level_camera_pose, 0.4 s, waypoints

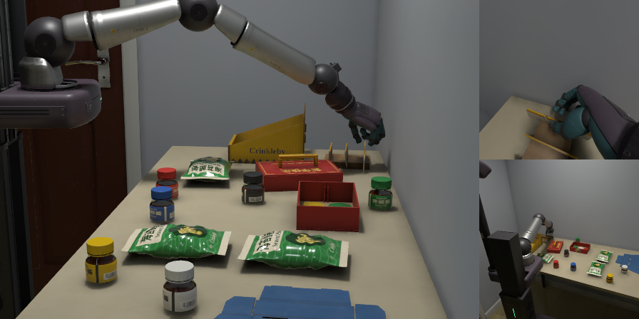R 335 386 1778, 8 87 49, 99 0 -17, 16, tips 15 31 124, 23 62 126, 6 62 126, -10 40 66, -21 39 60. Base. Camera 458, 0 24 97, 100 0 0
R584596695508587549599500483016t500500500i500500500m500500500r500500500l500500500 B500500500

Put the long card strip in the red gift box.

R584604694509586549598500482001t500507500i500490500m500491500l501500500
